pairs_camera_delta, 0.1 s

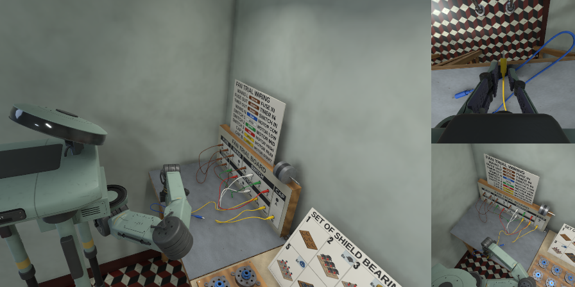R -215 338 1154, -11 89 45, -34 -46 82, 20. Base. Camera 867, 7 -89 -46

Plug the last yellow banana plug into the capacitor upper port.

position x=+0 y=+2 z=+1 rotation rx=+0.0 ry=-0.1 rz=+0.1 grip=+1 | base forward=+0 left=+0 turn_left=+0.0
